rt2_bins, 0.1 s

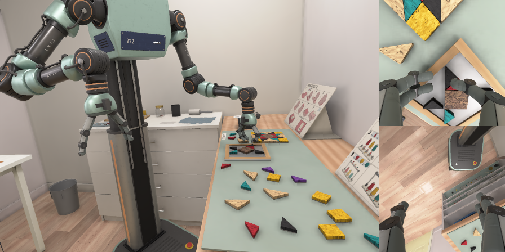R 286 -318 212, 0 0 -100, 0 100 0, 126, tips 0 -75 146, 12 74 147, -12 74 147. L 421 333 41, 1 1 -100, 95 -30 0, 29, tips 0 24 129, 12 -22 131, -12 -22 131. Base. Camera 888 -605 390, -66 72 -24, 75 66 -8

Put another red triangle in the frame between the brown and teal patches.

0 128 128 128 128 128 128 0 128 128 128 128 128 128 128 128 128 113 138 128 127 129 118 196 128 128 128 128 128 128 128 128 128 128 128 128
